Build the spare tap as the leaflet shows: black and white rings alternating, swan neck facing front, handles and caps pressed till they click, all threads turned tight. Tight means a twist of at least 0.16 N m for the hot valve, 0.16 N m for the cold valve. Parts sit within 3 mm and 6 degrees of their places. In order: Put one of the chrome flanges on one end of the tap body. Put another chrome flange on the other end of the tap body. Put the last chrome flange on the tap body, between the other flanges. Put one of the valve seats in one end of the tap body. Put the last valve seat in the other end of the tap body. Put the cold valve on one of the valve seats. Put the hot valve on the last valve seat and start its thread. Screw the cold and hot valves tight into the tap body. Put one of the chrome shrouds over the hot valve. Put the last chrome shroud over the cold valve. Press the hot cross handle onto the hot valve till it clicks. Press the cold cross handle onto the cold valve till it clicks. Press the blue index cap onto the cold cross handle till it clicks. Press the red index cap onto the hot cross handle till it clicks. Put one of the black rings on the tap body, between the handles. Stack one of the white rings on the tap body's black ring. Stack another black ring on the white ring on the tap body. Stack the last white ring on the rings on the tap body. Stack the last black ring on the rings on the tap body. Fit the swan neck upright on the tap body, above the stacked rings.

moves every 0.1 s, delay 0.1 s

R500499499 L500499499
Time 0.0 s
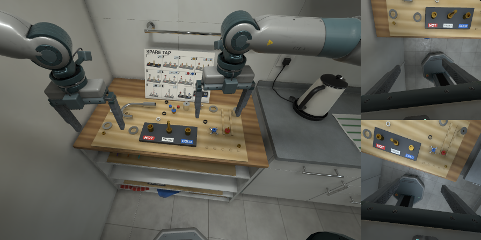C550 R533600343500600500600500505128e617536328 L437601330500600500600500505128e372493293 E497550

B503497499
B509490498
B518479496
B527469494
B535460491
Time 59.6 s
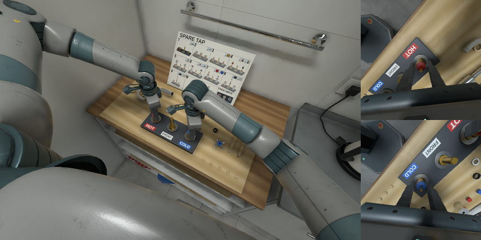C556 R513663343500600500485500599038e580610292 L470663368501600500456501590038e400549356 E524556

R502498500500447500500 L500498499500443501500
R501499499500441500500 L500499499500437500500
R501498499500440501500 L500499498501436500500e498508498
R500498498500440501500 L500499498501436500500
R500498498500440501500 L500499498500436500500
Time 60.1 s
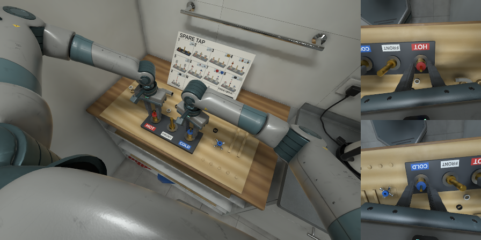C557 R514663343500600500416500555038e586599298 L470663368500600500402500522038e399552354 E524556

R501499498500440500500 L501499499500436500500
R501499499500440500500 L501499499500436500500e497507498
R501499499500440500500 L500499499500436500500
R500499499500440501500 L500499499500435500500
R500499499500440501500 L500498499500435500500
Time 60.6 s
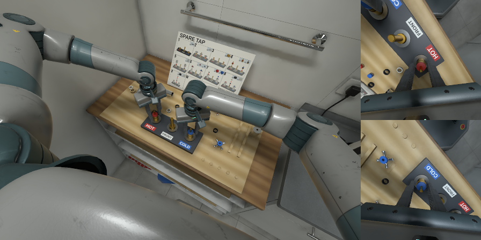C557 R514663343500600500405500469038e589590303 L470663368500600500426500433038e396555353 E524556

R500499499500440500500 L501499498500436501500e499507499
R500499498500440500500 L501499498500436501500
R501498499500440500500 L501499498500436500500
R501498499500440500500 L501499499500436500500
R500499499500440500500 L500499499500436500500e498505498
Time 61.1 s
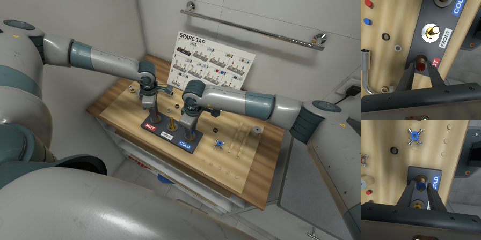C557 R514662343500600500465500406038e589582306 L470663368500600500512500401038e395559352 E524556

R500499498500440500500 L500499499500436500500
R500499498499440500500 L500499499500435500500
R501499498499440500500 L500499498500435500500
R500499499500440500500 L501498499500435500500
R500499499500440501500 L500499499500436500500e499507498
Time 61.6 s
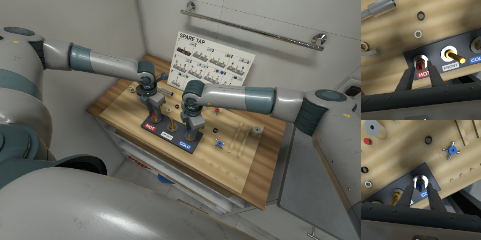C557 R514663343500600500551500414038e589575309 L470663368500600500588500453038e394562350 E524556

R501499499500440500500 L501499499500436500500
R501499498500444500500 L500499498500440501500
R501499499500460500500 L500499498500457500500
hold
L500499499500493500500
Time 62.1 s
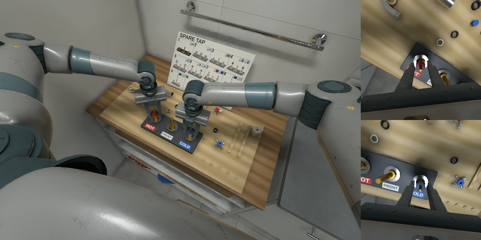C557 R514663343500600500595500467038e588571310 L470663368500600500597500526038e393564349 E524556

R500499499500499500500 L501498499
hold
R501499499
R501499498500500500475 L501499499501500500475
hold
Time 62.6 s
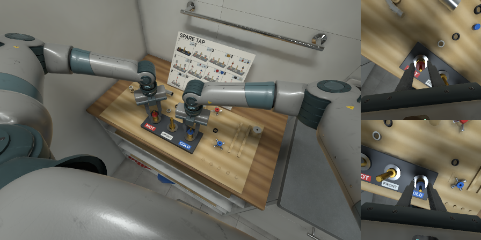C557 R513663343500600500595500468028e588571310 L470663368500600500596500527027e393564349 E524556

hold
L500499499500500500500
R501499498500504500500 L500499499500504500500
R501499498500523500500 L500499499500523500500e504496503
R501499498500546500500 L500499499500546500500
R501499498500563500500 L501499499500562500500
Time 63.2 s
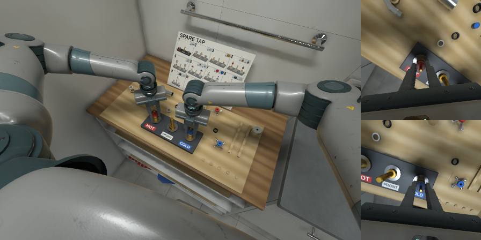C557 R514663343500600500590500456027e589572310 L470663368500600500599500514027e394563350 E524556

R501499498500569500500 L501499499500569500500e504493504
R501499498500571500500 L501499499500570500500
R501499498500571500500 L501499499500570500500
R501499498500570500500 L501499499500570500500e505490505
R501499498500570500500 L501499499500570500500
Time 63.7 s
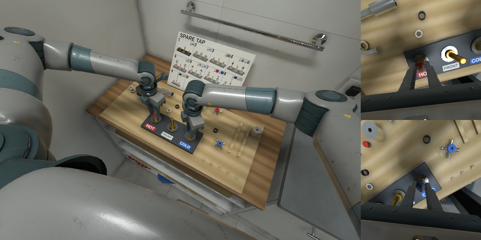C557 R514663343500600500510500400027e590579307 L470663368500600500564500423027e395560351 E524556

R501499498500570500500e498523492 L501499498500571500500
R501499498500571500500 L501499498500570500500
R501499498500570500500 L501499498500570500500
R501499499500570500500 L501499498500570500500e505492504
R501499499500570500500 L501499498500571500500
